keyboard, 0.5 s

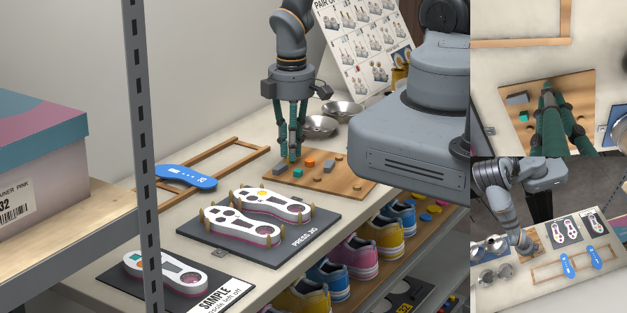R 111 709 1597, 1 100 -1, -5 1 100, 19. Camera 740, -1 41 91, 100 2 0

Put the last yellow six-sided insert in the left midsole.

> r8 x6
